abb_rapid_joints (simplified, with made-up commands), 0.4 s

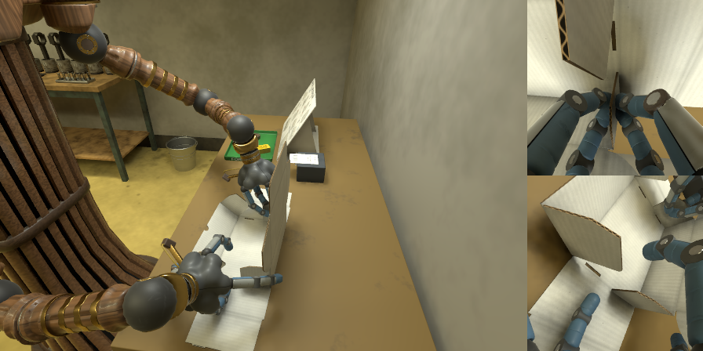R joints 60 19 -57 104 66 -94 14, 637 -148 56, 15 76 -63, 98 -6 17, 195, tips 0 -139 161, 60 0 179, 0 138 162, -45 0 179. L joints 49 55 -92 110 43 -81 11, 701 117 51, 36 -15 -92, -61 71 -35, 2, tips 0 11 177, 12 -1 178, 1 -11 178, -10 1 178. Torso joints 344. Base. Camera 831 -591 659, -18 82 -55, 98 21 -1
T_ROB_R: MoveAbsJ [59.5,19.3,-56.7,103.7,66.4,-94.3,14.2], v10, fine, tool0;
T_ROB_R: g_MoveTo 195.4;
T_ROB_R: Set_thumb [0.0,-138.9,161.1];
T_ROB_R: Set_index [59.6,-0.2,178.9];
T_ROB_R: Set_middle [-0.2,138.0,161.8];
T_ROB_R: Set_ring [-44.7,-0.1,178.8];
T_ROB_L: MoveAbsJ [48.9,55.2,-91.7,109.8,42.8,-81.2,10.8], v10, fine, tool0;
T_ROB_L: g_MoveTo 2.1;
T_ROB_L: Set_thumb [0.0,10.8,177.5];
T_ROB_L: Set_index [11.9,-0.6,177.9];
T_ROB_L: Set_middle [1.5,-10.9,177.8];
T_ROB_L: Set_ring [-10.4,0.8,177.8];
Set_torso [344.3];
Set_base [0.0,0.0,0.0];

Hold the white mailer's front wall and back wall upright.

T_ROB_R: MoveAbsJ [57.9,19.5,-56.9,101.9,66.3,-93.2,13.9], v40, fine, tool0;
T_ROB_R: Set_thumb [0.0,-137.9,161.1];
T_ROB_R: Set_index [59.8,-0.2,178.8];
T_ROB_R: Set_middle [-0.2,137.4,161.7];
T_ROB_R: Set_ring [-47.5,-0.6,180.0];
T_ROB_L: MoveAbsJ [48.6,55.1,-91.6,108.9,43.4,-80.9,10.2], v10, fine, tool0;
T_ROB_L: g_MoveTo 0.0;
T_ROB_L: Set_thumb [1.0,-4.3,168.4];
T_ROB_L: Set_index [-14.1,10.4,158.9];
T_ROB_L: Set_middle [-7.5,12.1,162.8];
T_ROB_L: Set_ring [10.6,-9.2,163.8];
